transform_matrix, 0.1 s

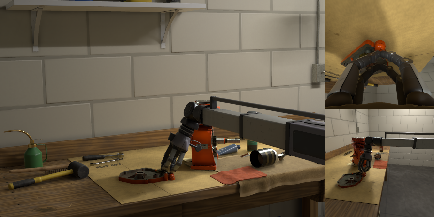R 798 -579 48, 41 23 -88, -49 87 0, 0, tips 19 -4 146, 18 7 145, -18 5 145, -18 -6 145. Camera 245 1074 531, 32 -94 -14, -95 -32 -2
matrix: -0.771 -0.489 0.408 0.798 -0.434 0.872 0.225 -0.579 -0.466 -0.003 -0.885 0.048; gripper: 0.000; thumb: 0.019 -0.004 0.146; index: 0.018 0.007 0.145; middle: -0.018 0.005 0.145; ring: -0.018 -0.006 0.145

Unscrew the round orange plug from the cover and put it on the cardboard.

matrix: -0.825 -0.288 0.485 0.799 -0.249 0.958 0.146 -0.582 -0.507 0.000 -0.862 0.053; gripper: 0.007; thumb: 0.019 -0.011 0.146; index: 0.018 0.012 0.147; middle: -0.018 0.012 0.146; ring: -0.018 -0.012 0.146
